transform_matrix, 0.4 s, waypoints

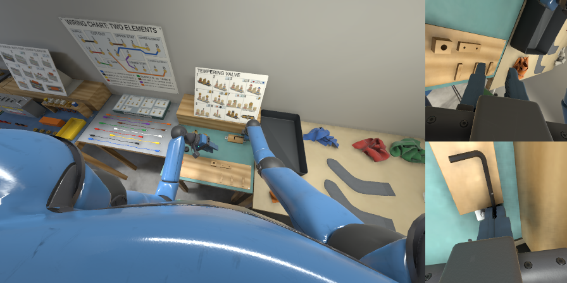R 656 -123 18, 24 0 -97, 97 0 24, 4. L 446 73 178, 12 -71 -70, 16 -68 72, 30. Base. Head 11 60. Camera 95 13 882, 49 9 -87, 19 -98 0
right matrix: 0.004 0.970 0.243 0.656 1.000 -0.004 -0.002 -0.123 -0.001 0.243 -0.970 0.018; gripper: 0.004
left matrix: 0.979 0.158 0.125 0.446 0.200 -0.680 -0.706 0.073 -0.027 0.716 -0.697 0.178; gripper: 0.030
base: 0.000 0.000 0.000
head: 0.188 1.050

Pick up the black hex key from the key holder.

right matrix: 0.001 0.969 0.247 0.634 0.999 -0.009 0.032 -0.117 0.033 0.247 -0.969 0.060; gripper: 0.000
left matrix: 0.979 0.159 0.125 0.446 0.200 -0.680 -0.706 0.073 -0.027 0.716 -0.697 0.178
head: 0.187 1.050
